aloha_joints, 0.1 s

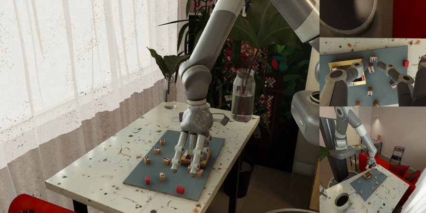R joints 24 36 39 124 -40 40 -44, 465 94 77, -9 8 -99, 36 93 4, 21, tips 0 -24 176, 30 119 162, 0 21 178, -30 124 158. Torso joints 639. Camera 426 984 615, 18 -91 -37, -98 -18 -2
[0.426, 0.624, 0.678, 2.169, -0.698, 0.698, -0.768, 0.14, 0.000, -0.024, 0.176, 0.030, 0.119, 0.162, 0.000, 0.021, 0.178, -0.030, 0.124, 0.158, 0.639]

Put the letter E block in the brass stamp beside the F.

[0.406, 0.648, 0.672, 2.157, -0.725, 0.699, -0.796, 0.14, 0.000, -0.024, 0.176, 0.030, 0.122, 0.159, 0.000, 0.022, 0.178, -0.030, 0.126, 0.156, 0.639]
